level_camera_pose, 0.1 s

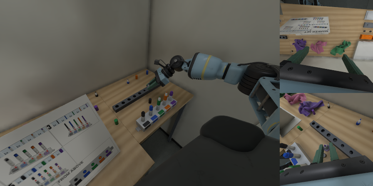R 56 406 505, -71 71 -5, -7 -1 100, 19. L -502 34 28, 0 100 0, -86 0 -51, 110. Base. Head -31 42. Camera 524, 0 67 74, 100 0 0
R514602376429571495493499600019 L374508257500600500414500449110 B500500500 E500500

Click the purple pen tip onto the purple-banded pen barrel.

R527599372432571482474500597000
